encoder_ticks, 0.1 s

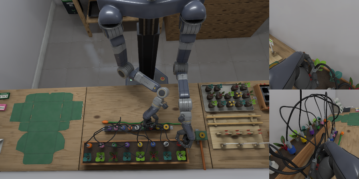R joints -25 28 -28 68 -46 -86 143, 573 -8 78, 72 15 -68, 24 -97 4, 3, tips 18 33 107, 19 58 108, 7 45 64, -10 43 57, -22 42 51. L joints -4 28 -2 79 -9 -49 74, 683 147 142, 56 -50 -66, -66 -75 0, 3, tips 17 -34 106, 20 -58 108, 6 -45 63, -10 -43 56, -22 -42 51. Torso joints 658. Base. Camera 734 -61 1143, -37 -4 -93, 2 100 -5
1764,2369,1733,2827,1528,1066,3672,3,18,33,107,19,58,108,7,45,64,-10,43,57,-22,42,51,1999,2362,2029,2950,1940,1488,2892,3,17,-34,106,20,-58,108,6,-45,63,-10,-43,56,-22,-42,51,658,0,0,2048

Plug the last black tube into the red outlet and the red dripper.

1766,2370,1734,2824,1529,1072,3670,0,18,38,104,19,53,105,7,44,63,-11,43,56,-22,41,51,1999,2360,2030,2947,1938,1492,2893,0,18,-37,105,19,-54,105,6,-45,63,-11,-43,55,-21,-42,51,658,0,0,2048
